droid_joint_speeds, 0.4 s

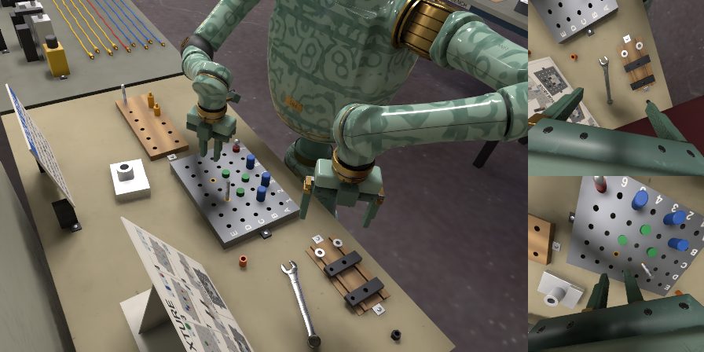R joints 42 14 -58 102 96 -140 94, 386 -51 993, 2 0 -100, -41 91 -1, 26. L joints 114 66 -124 116 -114 89 -118, 387 333 1106, -1 1 -100, -65 76 1, 110. Torso joints 472. Base. Camera 871 563 1681, -54 -47 -69, -72 68 10

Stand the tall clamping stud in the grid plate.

[-0.26, 0.73, 0.42, 0.45, 0.19, 0.05, -0.71, 0.76, 0.00, 0.00, 0.00, 0.00, 0.00, 0.00, 0.00, 0.00, -0.001, 0.000, 0.000, 0.000]
